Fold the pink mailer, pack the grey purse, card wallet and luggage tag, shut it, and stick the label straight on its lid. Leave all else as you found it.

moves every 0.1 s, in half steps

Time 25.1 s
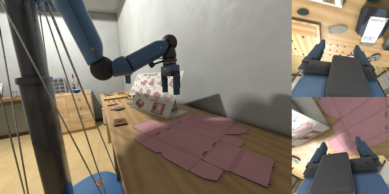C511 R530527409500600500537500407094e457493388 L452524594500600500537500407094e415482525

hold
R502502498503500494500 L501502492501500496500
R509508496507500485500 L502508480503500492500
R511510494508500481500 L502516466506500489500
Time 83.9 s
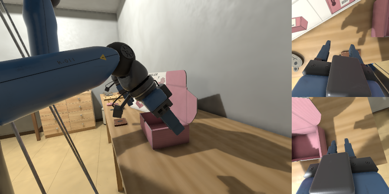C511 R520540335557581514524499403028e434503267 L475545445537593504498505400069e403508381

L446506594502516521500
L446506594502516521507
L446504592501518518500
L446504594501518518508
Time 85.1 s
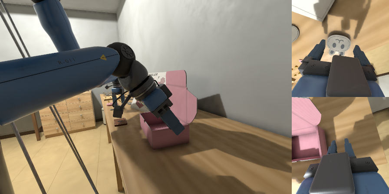C511 R520540335557581514524499403028e435503267 L445559497501600499462499408093e420501421

L489526516
L497508506
hold
hold
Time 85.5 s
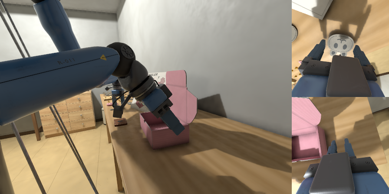C511 R520540335557581514524499403028e435503267 L444561498500600500461500408093e420501422

hold
R500498500
hold
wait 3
L498498500
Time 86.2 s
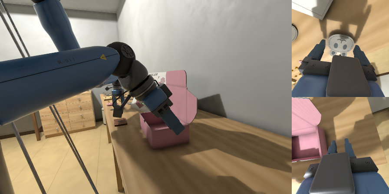C511 R520540335557581514524499403028e435503267 L444561498500600500461500408093e420501422

R498500498 L496498501
hold
hold
R500498500 L500510498
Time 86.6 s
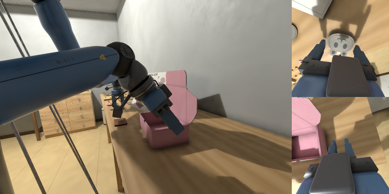C511 R520540334557581514524499403028e434502267 L443561499500600500461500408093e420501422

L498520498500498500500
L498524498
L498524500
L498514500
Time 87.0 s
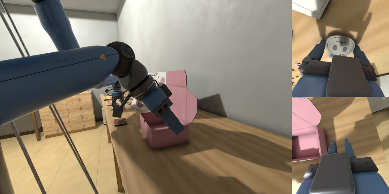C511 R520540335557581514524499403028e434502267 L443566498500600500462500408093e420501422

hold
hold
L500500500500500500460
L500500500500500500460
L500500500500500500460
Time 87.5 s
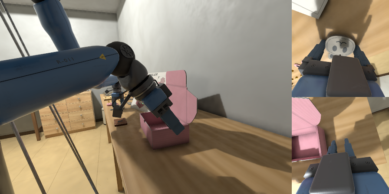C511 R520540334557581514524499403028e434502267 L443567498500600500462500408093e420501422

hold
L500500500500500500460
L500500500500500500490
L500498500500500500490
L500498500500500500490
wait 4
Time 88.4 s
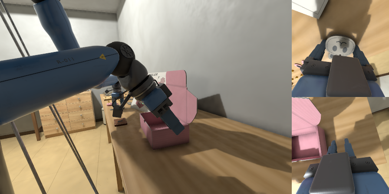C511 R520540335557581514524499403028e434502267 L443566498500600500462500408089e420501422

L500476500
L500450500
L500426498
L503412494
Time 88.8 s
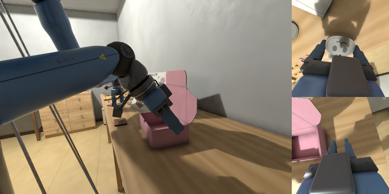C511 R520540335557581514524499403028e434502267 L443557498500600500462500408089e419501422

L514420480500498500500
L525442462498494500500
L537466442498490502500
L548484428500488502500
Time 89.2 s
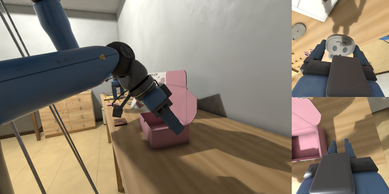C511 R520540335557581514524499403028e434502267 L448543490500600500466500406089e421503418

L554496418500486500500
L556500415498486498500
L556500415498486500500
L556500415498486500500
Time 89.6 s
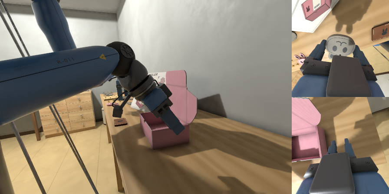C511 R520540334557581514524499403028e434502267 L460542472499600500476500403089e420506406

L556500415498486500500
L556500415498486498500
L557500413500486498500
L557500413501486496500
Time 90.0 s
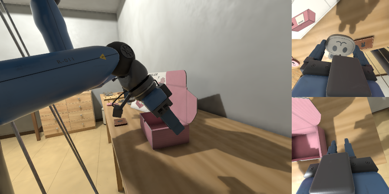C511 R520540335557581514524499403028e434502267 L473542453500600501487501401089e419507398

L556500415501486496500
L556500415498486498500
L556500415498486500500
L556500415498486500500
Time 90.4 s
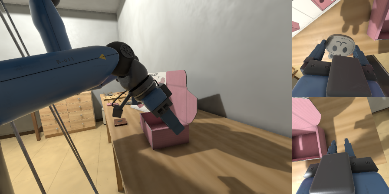C511 R520540334557581514524499403028e434502267 L485542434501600501498501400089e419507394

L559500413498486498500
L559500413498486498500
L556498415498488500500
L558498415498488500500
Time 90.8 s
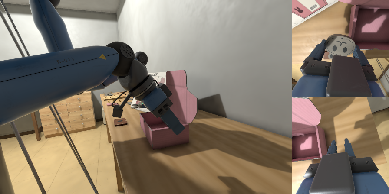C511 R520540334557581514524499403028e434502267 L497542415501600501508501400089e424507393

L558500415498486500500
L558500415498486500500
L559500413498486498500
L556498417498486498500
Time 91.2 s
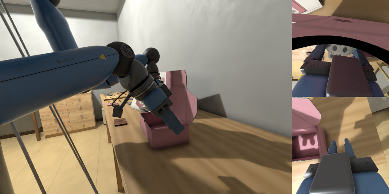C511 R520540335557581514524499403028e434502267 L510542396501600501518501402089e433505390

L545498431498488500500
L534498449498492500500
L519500473
hold
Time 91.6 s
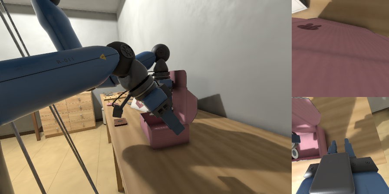C511 R520540334557581514524499403028e434502267 L517542385501600500525500403089e439503387

hold
hold
hold
hold
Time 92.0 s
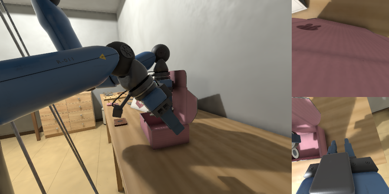C511 R520540335557581514524499403028e434502267 L517542385502600500525500403089e439503387

L500518500
L502542500
L502560502500500502500
L502570502
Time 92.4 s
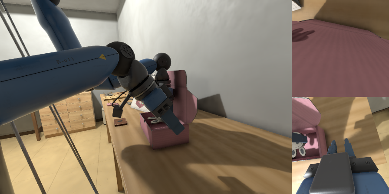C511 R520540334557581514524499403028e434502267 L518550385501600500525500403089e438503387

L502570500
L502562500500500500500
L500546500
L500528500500500500510
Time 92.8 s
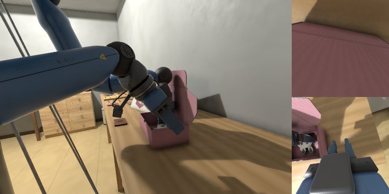C511 R520540334557581514524499403028e434502267 L518565385500600500525500403089e438503387

L500514500
hold
hold
hold
hold
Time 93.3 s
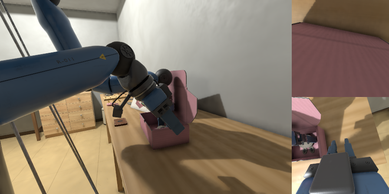C511 R520540334557581514524499403028e434502267 L518566386500600500525500403094e439503387

L498476500
L500448500
L500424500
L498408502
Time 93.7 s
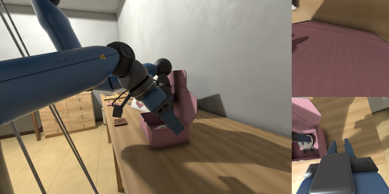C511 R520540335557581514524499403028e434502267 L518555386500600500525500403094e438503387

L491416506500506500500
L481436513500514500500
L468466520500524502500
L458492529500532502500
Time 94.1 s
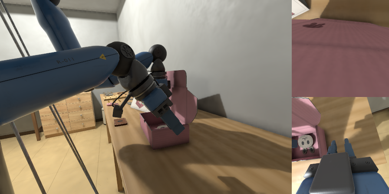C511 R520540334557581514524499403028e434502267 L514541388500600500514500401094e437504388

L451504534500534500500
L449506533500536500500
L449506533500536500500
L449506533502536502497
